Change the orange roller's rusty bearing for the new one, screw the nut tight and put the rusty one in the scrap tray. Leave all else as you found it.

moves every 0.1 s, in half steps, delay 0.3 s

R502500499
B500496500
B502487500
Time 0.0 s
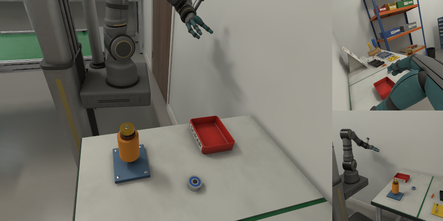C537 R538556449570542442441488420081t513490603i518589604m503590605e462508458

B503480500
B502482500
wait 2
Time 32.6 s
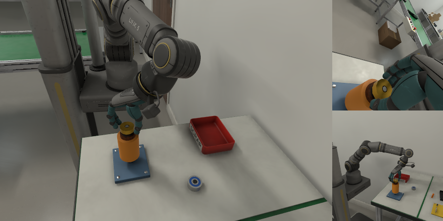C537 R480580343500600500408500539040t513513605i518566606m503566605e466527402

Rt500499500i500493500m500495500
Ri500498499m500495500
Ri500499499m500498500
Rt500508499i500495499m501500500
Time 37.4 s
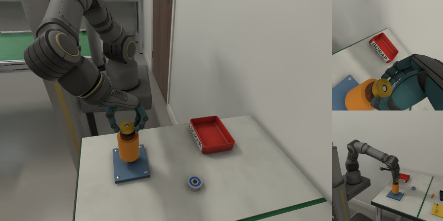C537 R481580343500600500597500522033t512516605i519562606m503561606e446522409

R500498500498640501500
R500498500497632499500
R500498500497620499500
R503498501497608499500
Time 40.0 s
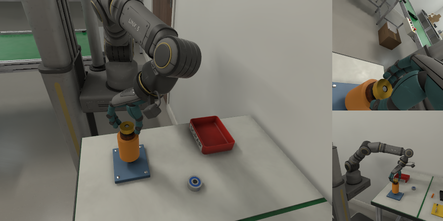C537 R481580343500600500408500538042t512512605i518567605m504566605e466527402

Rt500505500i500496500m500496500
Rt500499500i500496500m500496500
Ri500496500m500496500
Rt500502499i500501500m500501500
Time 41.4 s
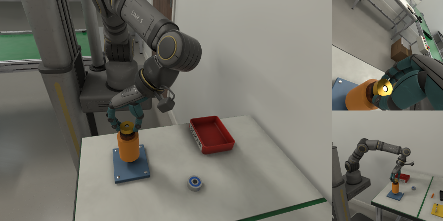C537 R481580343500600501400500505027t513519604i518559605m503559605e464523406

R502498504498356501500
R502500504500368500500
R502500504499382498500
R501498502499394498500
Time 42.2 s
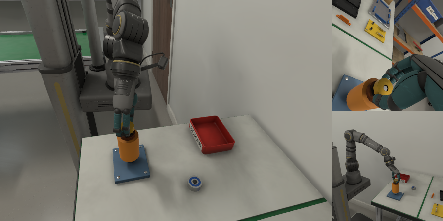C537 R481580343500600502492502400027t513521604i518560605m503560605e461508440

R499498498499390498500
R500498500500376496500e453516427
R502498499500366496500
R502498499500358496500
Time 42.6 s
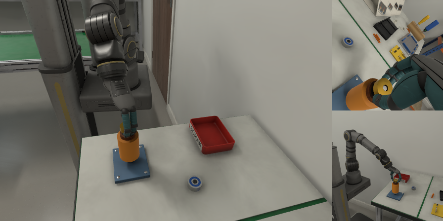C537 R481580344498600500547501412027t513520604i518560605m503560605e460508440

R502498499501354497500
R499498498501352497500
R499498498502352499500e469586375
R499500498502366499500
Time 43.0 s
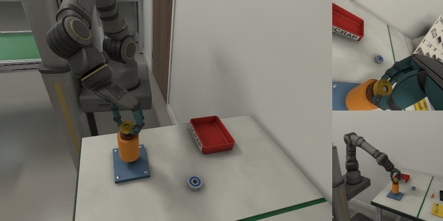C537 R481580344499600499595501470027t512519605i518558605m503559605e452511426

R499500498502390499500t500516496i499491498
R502500499502426499500
R502500499502460499500
hold
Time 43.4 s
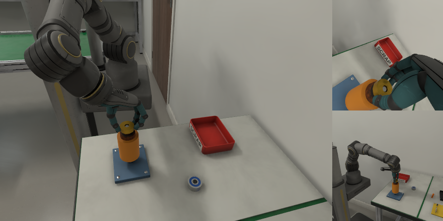C537 R481580343500600499587501550027t513519605i518558605m503559605e446524407

hold
hold
R503498501501504502500t499512497i500492498m501496499
R503500501501514502500t500504499i500497499m500499499
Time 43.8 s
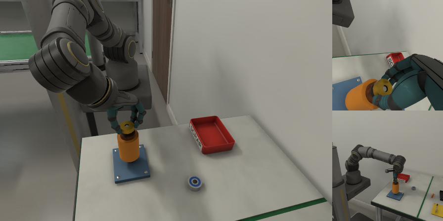C537 R480580343501600499572500570027t513520605i518559605m503559605e448530399

R503500501500534500500t500499500i500501500m500501500
R503500501500556500500t500499500i500502500
R503498501500588500500t500498500i500502500m500502500
R504498500500614500500t500498500i500503500m500502500
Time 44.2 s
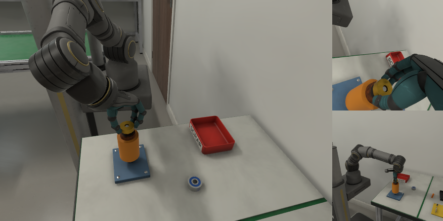C537 R480580343500600500575500566028t512519605i518559605m504560605e448530400

R503498501500634500500t501494500i500506500m500506500
R503498501500642500500t501494499i500505500m500504500
R501498502499644498500t501496500m500503500
R501500502499642498500t500499500
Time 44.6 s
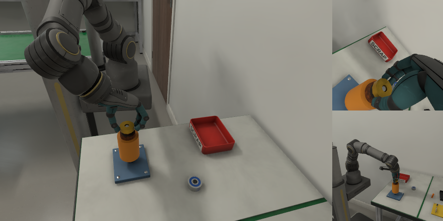C537 R481580343500600500598501520034t512516605i518562605m503562605e446522409

R498500501500636500500
R500498500498628501500
R502498499498618501500
R504496500498606501500
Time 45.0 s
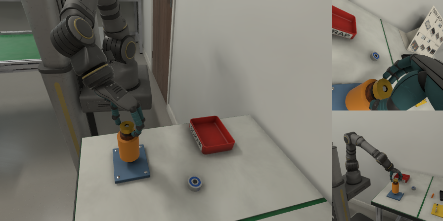C537 R481580343500600500581500441042t513512605i518566605m503566605e453511429

R506498499498596501500
R506498499498594501500
R505498497498596501500
R503496496497600504500
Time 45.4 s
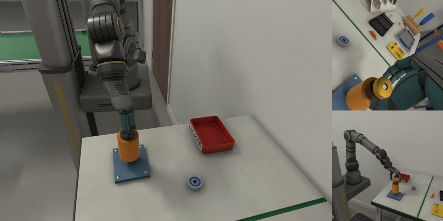C537 R481580344500600502525502403042t513512605i518566605m503566605e460508440

R502496495497612504500e487510437
R500496496497626504500
R499494494497638504500
R500496496497644504500
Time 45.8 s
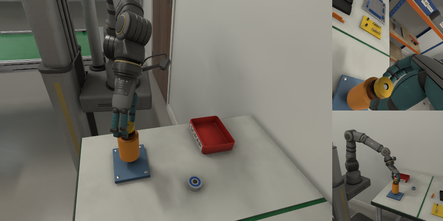C537 R481580344501600502469502405042t513512605i518566605m503566605e461508440

R501498497500646504500e516562369
R501500502500644504500
R499502503502628504500
R502502504502604504500
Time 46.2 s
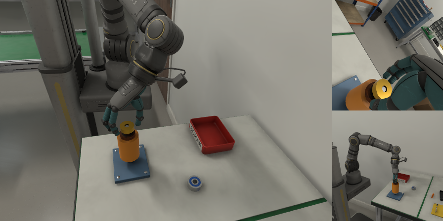C537 R481580343502600500410502455042t513512605i518566605m503566605e460513423

R502502504504568503500
hold
hold
hold
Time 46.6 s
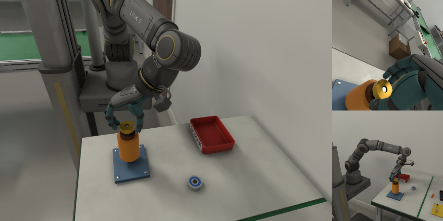C537 R481580343500600500403501525042t513512605i518566605m503566605e464523406

R501498502500500500500
hold
Rt500504500i500496500m500497500
Rt500506500i500495500m500496500
R503500501m500496500
Rt500505500i500495500m500496501
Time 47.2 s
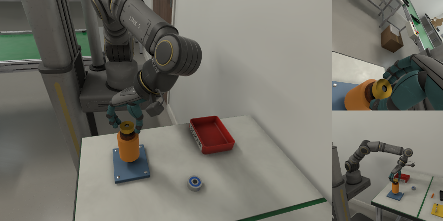C537 R481580343500600500406500534041t513512605i518566605m503566605e466526403

Rt500505500i500495500m500496501
Rt500499500i500495500m500496500
Ri499500500m500494500
Rt500505499i499497499m500498499
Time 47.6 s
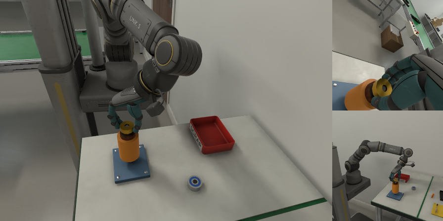C537 R481580343500600500406500534031t513517605i518561605m503561605e466526403

Rt501513498i499494499m500497499
Rt501516497i500491498m500496498
R502500499500494500500t500512497i500493498e494500501
R500498500500470500500t500512497i500491498m500494498e487486515
R502498499500440500500t500512497
R503498501500404500500t500513497
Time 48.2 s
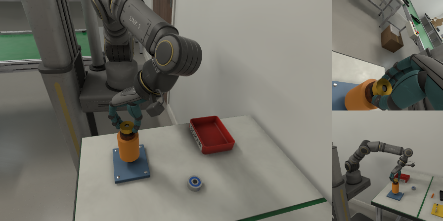C537 R481580343500600500406500534027t513519605i518559605m503559605e466526403

R503498501500378500500
R503498501500364500500t501514497e467432610
R504498503500358500500t501516496i499490497m501494498
R504498503500356500500t501517496i499489497
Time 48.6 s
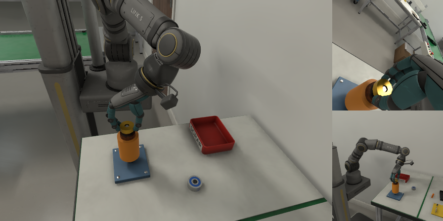C537 R481580343500600501400500496027t513519604i518559605m503558605e463522408

R504498503500360500500
R502500504499374498500
R502500504499388498500
R501498502497398499500
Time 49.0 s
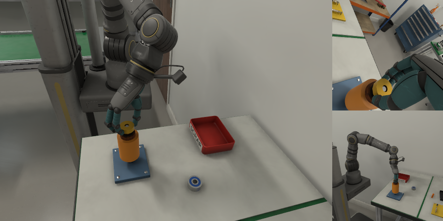C537 R481580343500600501436501424027t514519605i517558605m503558605e459511427

R501498502497404499500
R500498500497406499500
R500498500499404498500t499515496i500487497m500492498
R502498499501394497500
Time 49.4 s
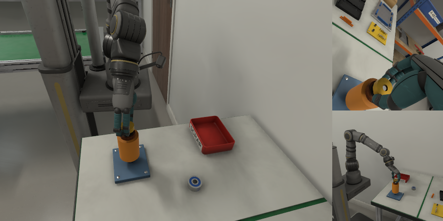C537 R481580343499600501497501400027t514520604i517560605m503559605e462508441

R502498499501384497500
R502498499500372496500e445520420
R502498499500362496500
R500496500502356495500
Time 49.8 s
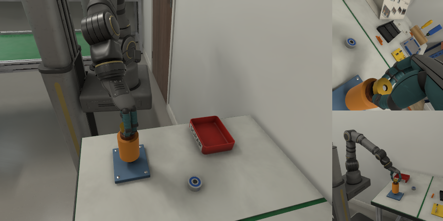C537 R481580343498600500552501415027t514520604i518560605m503559605e460508439

R500496500503354496500
R500496500501356497500
R500494500502358499500
R500494500502378499500
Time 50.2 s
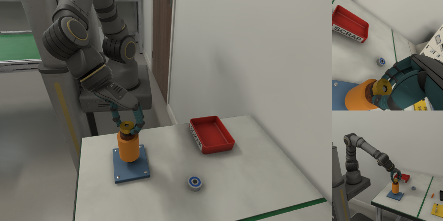C537 R481580343499600499598501478027t513519605i518558605m503558605e450512425

R500494500503404501500
R501498502503440501500
R501498502503470501500
hold
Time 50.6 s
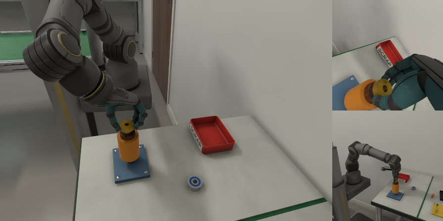C537 R481579343500600499585500553027t513519605i518558605m503558606e446525405

hold
hold
R503484501
R503470501
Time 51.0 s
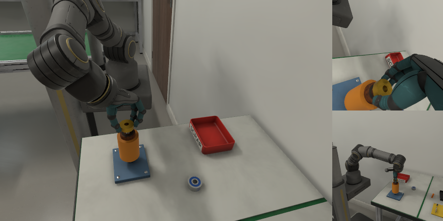C537 R480579343500600500573500569027t512519605i518558605m503558606e448530400

R505460502500502500500
R512462505500506500500
R530478516500520500500
R551496526500534500500
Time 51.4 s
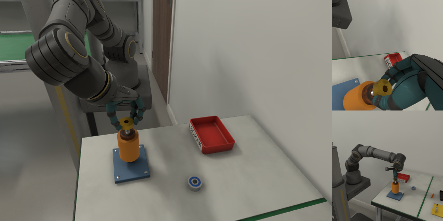C537 R480576343500600500573500569027t512519605i518558605m503558606e448530400

R564518535500552500500e493448559
R570536537500564500500
R567550536500574500500
R562558534500578500500
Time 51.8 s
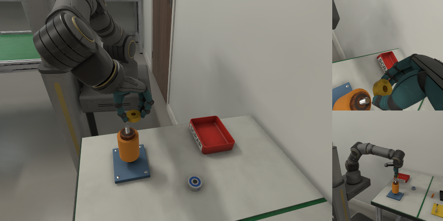C537 R486573346500600500581500559027t512519605i518558605m503558606e449526403

R555564531500580500500
R549570527500580500500
R543578523500580500500
R535582521499578498500
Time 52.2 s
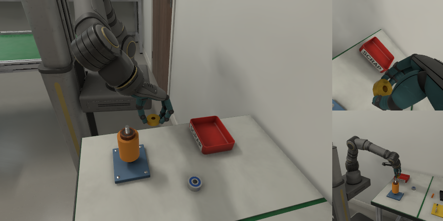C537 R497581352500600500598500520027t512519605i518558605m503558606e450517415

R528588515497574499500
R519588511498568501500
R510580506498552501500
R504566504500536500500
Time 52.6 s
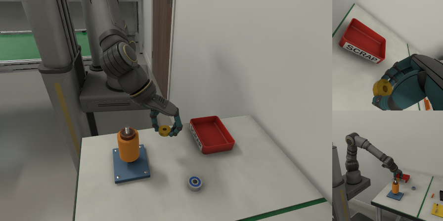C537 R504595356500600500597500475027t512519605i518558605m503558606e454512424

R504548503
R503536501500508500500
R503522501
hold
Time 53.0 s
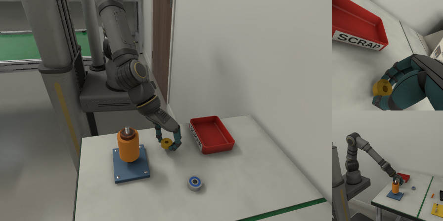C537 R506608357500600500585500448027t512519605i518558605m503558606e455512424

hold
hold
Rt501513497i499492498m501495498
Rt500504499i500497499m500498499
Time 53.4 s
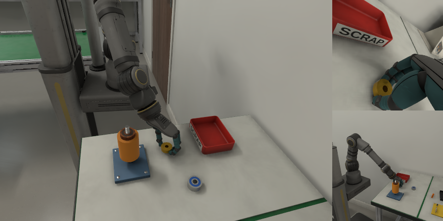C537 R506611357500600500584500446027t512518605i518558605m503559605e454513421

Rt500499500i500501500m500501500
Rt500499500i500501500m500501500
Rt500498500i500502500m500502500
Rt500498500i500502500m500503500
Rt500495500i500506500m500506500
Rt500491500i500510500m500510500
Rt501493500
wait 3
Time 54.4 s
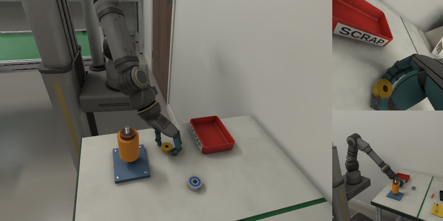C537 R506612357500600500584500446040t512513605i518565605m503565606e454514421

hold
R500498500
R500494500
R502484499
R502470499500502500500
R500448500504508498500
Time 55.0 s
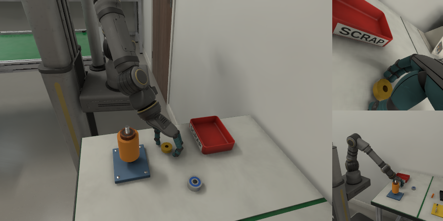C537 R506611357500600500584500446049t513509605i518570605m503571605e454514421

R497430499510516493500
R494416496518528487500
R488410495524538481500
R480408492526544476500
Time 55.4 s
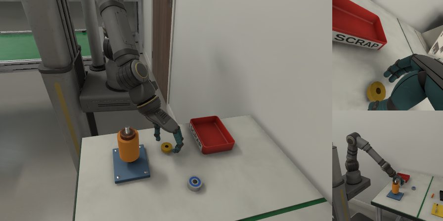C537 R506606357501600501583500444050t513508605i518570605m503571605e456512424

R471410490526548471500
R462416486524552468500
R454424485523552466500
R446432482523552464500
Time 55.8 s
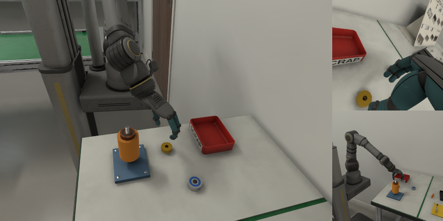C537 R503590356514598512568500427050t513508605i518570605m503571605e459509433

R437440482519552462500
R429450479516554461500
R422462478512554461500
R416476475509552460500
